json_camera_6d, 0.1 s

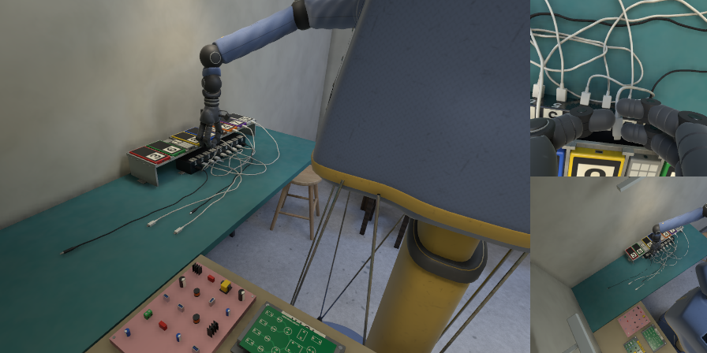R -233 -131 1262, -9 90 43, -41 36 -84, 3, tips 0 -16 158, 15 7 160, -15 14 159. Base. Camera 629, 5 -87 -49
{"arm": {"position": [-0.233, -0.131, 1.262], "rotation": [0.907, 0.252, -0.337, -0.412, 0.364, -0.835], "gripper": 0.003, "thumb": [0.000, -0.016, 0.158], "index": [0.015, 0.007, 0.160], "middle": [-0.015, 0.014, 0.159]}, "base": [0.000, 0.000, 0.000]}

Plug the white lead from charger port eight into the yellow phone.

{"arm": {"position": [-0.236, -0.134, 1.279], "rotation": [0.872, 0.284, -0.399, -0.481, 0.342, -0.807], "gripper": 0.000, "thumb": [0.000, -0.005, 0.152], "index": [0.015, -0.002, 0.155], "middle": [-0.015, 0.006, 0.155]}, "base": [0.000, 0.000, 0.000]}
